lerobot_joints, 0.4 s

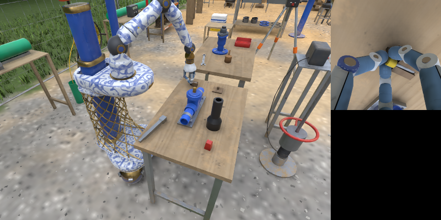R joints -55 52 -7 101 7 24 39, 383 354 733, 7 1 -100, 99 9 7, 6, tips 0 -5 145, 12 6 147, -13 6 146. Torso joints 516. Base. Camera 711 -794 1433, -33 70 -64, 91 41 -2
{"j1.pos": -54.8, "j2.pos": 52.0, "j3.pos": -7.4, "j4.pos": 101.5, "j5.pos": 7.5, "j6.pos": 23.8, "j7.pos": 38.7, "grip.pos": 4, "thumb_x.pos": 0.0, "thumb_y.pos": -5.4, "thumb_z.pos": 145.3, "index_x.pos": 12.3, "index_y.pos": 5.6, "index_z.pos": 146.7, "middle_x.pos": -12.6, "middle_y.pos": 6.4, "middle_z.pos": 145.8, "t1.pos": 516.5, "forward.pos": 0.0, "left.pos": 0.0, "turn_left.pos": 0.0}

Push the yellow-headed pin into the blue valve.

{"j1.pos": -54.8, "j2.pos": 46.1, "j3.pos": -8.2, "j4.pos": 104.6, "j5.pos": 6.8, "j6.pos": 26.4, "j7.pos": 38.3, "grip.pos": 0, "thumb_x.pos": 0.0, "thumb_y.pos": -4.6, "thumb_z.pos": 144.4, "index_x.pos": 5.2, "index_y.pos": 3.5, "index_z.pos": 143.7, "middle_x.pos": -7.4, "middle_y.pos": 4.4, "middle_z.pos": 143.6, "t1.pos": 516.6, "forward.pos": -0.1, "left.pos": 0.0, "turn_left.pos": 0.0}
